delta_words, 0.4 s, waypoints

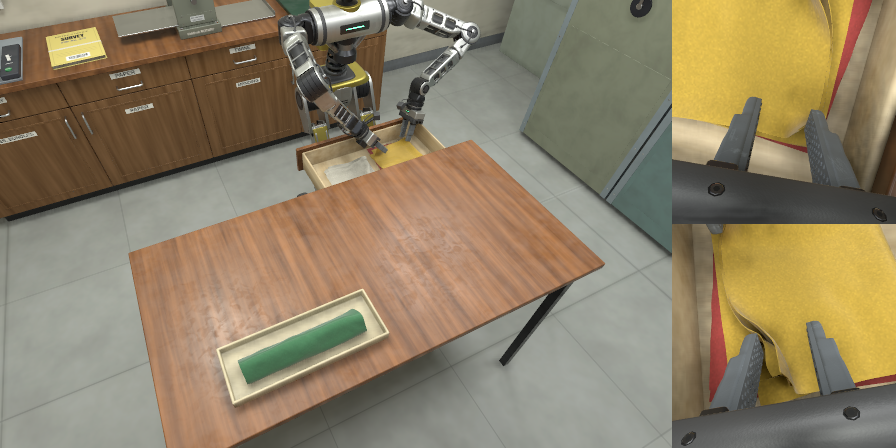R 193 1114 1360, 68 72 14, 42 -22 -88, 36. L 297 1111 1431, -19 93 -32, -42 21 88, 36. Base. Camera 1845, 0 76 65, 100 -1 0

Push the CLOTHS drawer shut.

R left 1 up 7 away 3 tipleft 1 L left 1 up 8 away 2 tipaway 1
